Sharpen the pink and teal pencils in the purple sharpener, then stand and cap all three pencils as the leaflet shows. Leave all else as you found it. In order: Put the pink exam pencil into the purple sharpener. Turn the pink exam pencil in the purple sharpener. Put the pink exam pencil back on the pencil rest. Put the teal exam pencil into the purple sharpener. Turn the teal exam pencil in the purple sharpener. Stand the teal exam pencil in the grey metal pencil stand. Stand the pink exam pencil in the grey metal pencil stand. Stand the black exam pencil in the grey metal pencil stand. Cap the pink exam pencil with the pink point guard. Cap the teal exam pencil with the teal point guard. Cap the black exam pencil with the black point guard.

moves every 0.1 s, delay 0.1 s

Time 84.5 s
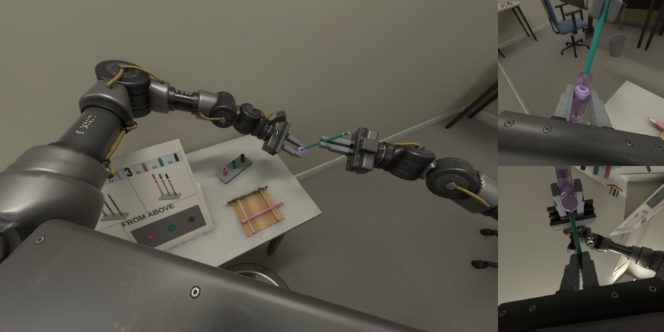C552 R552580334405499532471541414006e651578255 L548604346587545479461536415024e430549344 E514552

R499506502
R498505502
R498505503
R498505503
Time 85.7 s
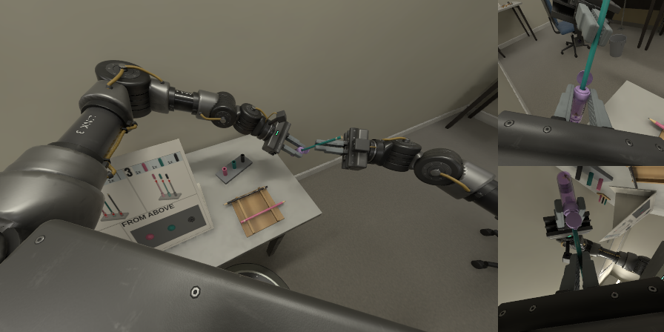C552 R551586337402503518485547413006e648578262 L548604346587545479461536415024e430549344 E514552

R495500500502495496500
R495501500502495496500
R496501501502494496500
R499501501502494497500
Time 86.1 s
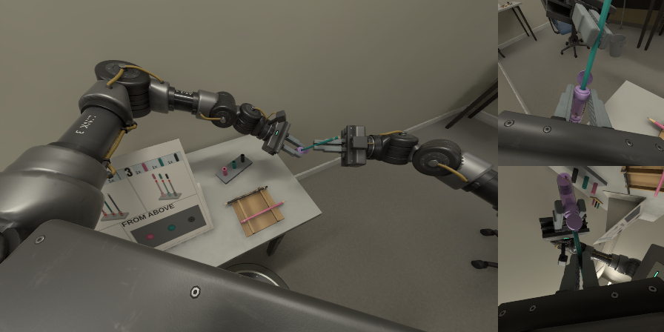C552 R550586337401509512494550413006e646575266 L548604346587545479461536415024e430549344 E514552

R502502501502495497500
R503503501502495497500
R501502500502494496500
R499502501502495496500
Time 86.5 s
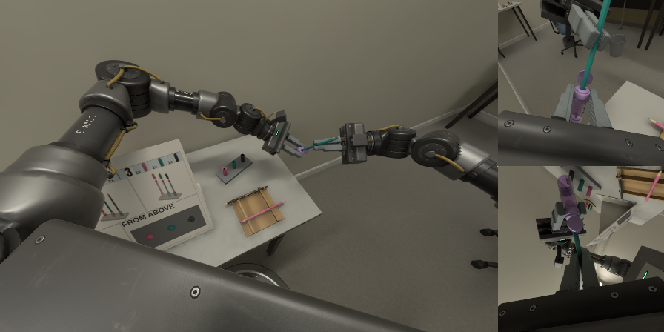C552 R550587337401512504503552415006e645571270 L548604346587545479461536415024e430549344 E514552

R498502501502497497500
R498503501501498499500
R499503501
R499503502
